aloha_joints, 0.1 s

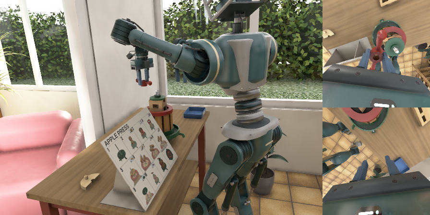R joints 90 24 -82 99 -89 98 -14, 438 -52 329, 0 0 -100, 100 -1 0, 50. L joints 129 45 -125 107 -66 78 50, 437 221 368, 0 0 -100, -2 -100 0, 34. Torso joints 438. Base. Camera -655 1003 648, 74 -60 -30, -65 -76 -6
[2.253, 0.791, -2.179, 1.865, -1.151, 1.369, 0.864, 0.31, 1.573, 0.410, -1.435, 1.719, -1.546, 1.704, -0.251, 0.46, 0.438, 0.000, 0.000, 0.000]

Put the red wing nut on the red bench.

[2.232, 0.936, -2.159, 1.847, -1.224, 1.449, 0.754, 0.00, 1.577, 0.244, -1.448, 1.604, -1.560, 1.689, -0.202, 0.46, 0.438, 0.000, 0.000, 0.000]
